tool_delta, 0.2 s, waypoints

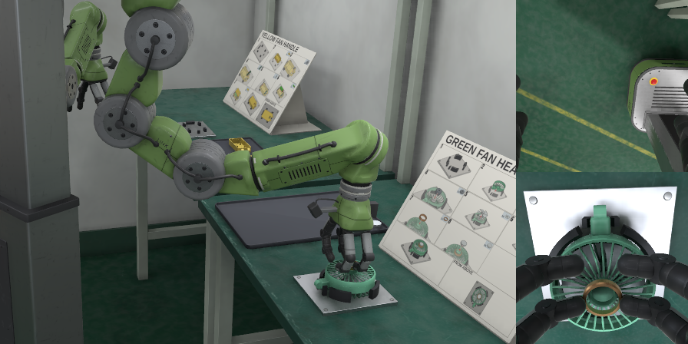R 198 686 1330, -6 100 -2, -34 0 94, 23, tips 19 -20 131, 18 19 131, -18 21 131, -18 -21 131. L -430 589 1996, 0 100 0, 76 0 -64, 126, tips 18 74 147, 18 -74 147, -18 -74 147, -18 74 147. Base. Camera 745, 2 35 94, 100 -5 0

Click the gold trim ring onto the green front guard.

R499500502500500500501t500500500i500500500m500489494r500511494 L500500500500500500500 B500500500
